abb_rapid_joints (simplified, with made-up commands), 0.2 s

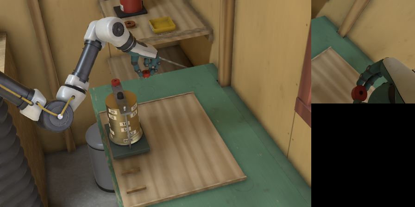R joints 24 30 106 13 -96 29, 506 -415 1077, 0 0 -100, 89 -46 0, 22, tips 15 27 124, 24 64 125, 6 63 125, -10 43 56, -22 41 51. Torso joints 452. Base. Camera -370 -1209 1820, 60 53 -60, 62 -79 -7
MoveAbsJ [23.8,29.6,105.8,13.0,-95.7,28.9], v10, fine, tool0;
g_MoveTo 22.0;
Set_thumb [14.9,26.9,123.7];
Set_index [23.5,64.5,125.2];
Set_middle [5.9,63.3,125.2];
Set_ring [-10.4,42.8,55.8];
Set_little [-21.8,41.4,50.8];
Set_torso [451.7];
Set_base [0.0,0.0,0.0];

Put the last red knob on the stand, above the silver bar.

MoveAbsJ [23.6,29.7,106.0,13.0,-95.7,29.1], v20, fine, tool0;
g_MoveTo 7.5;
Set_thumb [16.3,41.9,119.8];
Set_index [22.4,56.8,123.1];
Set_middle [5.6,55.6,122.3];
Set_ring [-10.6,43.2,55.6];
Set_little [-21.4,41.4,50.8];
Set_base [-1.8,1.2,-0.3];
